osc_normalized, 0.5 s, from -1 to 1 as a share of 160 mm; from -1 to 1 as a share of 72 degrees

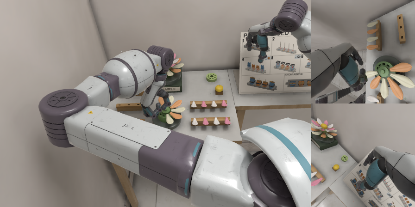R 682 -165 249, 0 0 -100, 100 0 0, 46, tips 22 12 153, 22 103 155, 8 54 93. L 600 290 124, -18 -36 -92, 31 -90 29, 6, tips 24 -40 133, 26 -77 135, 9 -54 93. Base. Camera -100 410 928, 68 -10 -72, -25 -96 -11

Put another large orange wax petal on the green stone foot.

[0.000, 0.000, 0.000, 0.000, 0.000, 0.000, 0.23, 0.000, 0.000, 0.000, 0.000, 0.000, 0.000, 0.000, 0.000, 0.000, -0.139, 0.276, 0.138, -0.124, -0.038, 0.203, 0.91, 0.000, 0.000, 0.000, 0.000, 0.000, 0.000, 0.000, 0.000, 0.000, 0.000, 0.000, 0.000]
